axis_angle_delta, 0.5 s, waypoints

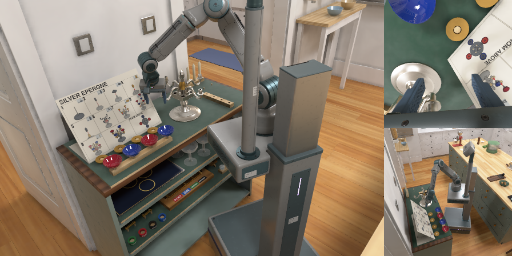R 390 382 171, 26 -10 -96, 38 92 1, 72. Base. Camera -857 610 839, 79 -25 -55, -34 -94 -7

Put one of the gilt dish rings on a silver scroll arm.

position: -2.2 4.2 -10.9; rotation: -0.03 -0.18 0.98 32.6
base: 0.0 0.0 0.0
